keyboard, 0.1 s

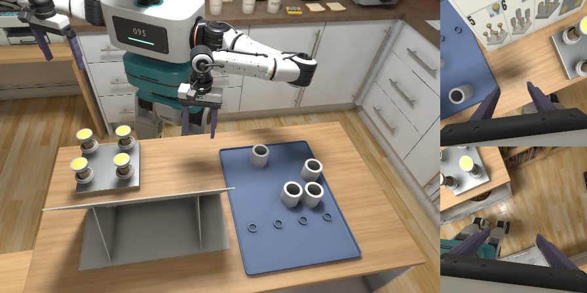R -529 604 916, 0 100 0, -94 0 35, 128. L -36 699 673, -2 99 -12, -99 -1 11, 75. Base. Camera 837, 3 75 66, 100 -5 0

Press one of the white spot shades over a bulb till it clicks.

L> d22 f4 s1 i1
